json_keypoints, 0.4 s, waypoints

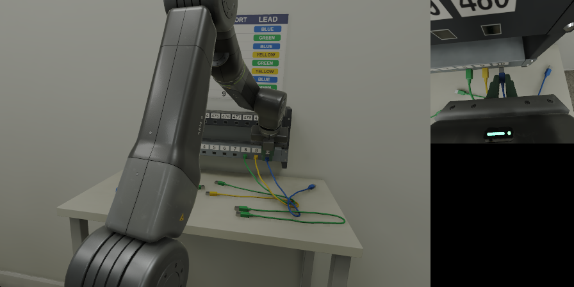R 690 43 909, 52 19 -84, 34 -94 0, 12. Base. Camera -145 -244 1144, 84 50 -22, 51 -86 3
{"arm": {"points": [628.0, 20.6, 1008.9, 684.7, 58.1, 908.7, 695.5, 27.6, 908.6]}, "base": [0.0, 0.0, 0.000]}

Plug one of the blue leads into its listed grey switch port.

{"arm": {"points": [636.0, 24.0, 1008.2, 695.7, 56.2, 908.7, 702.7, 37.0, 908.8]}}
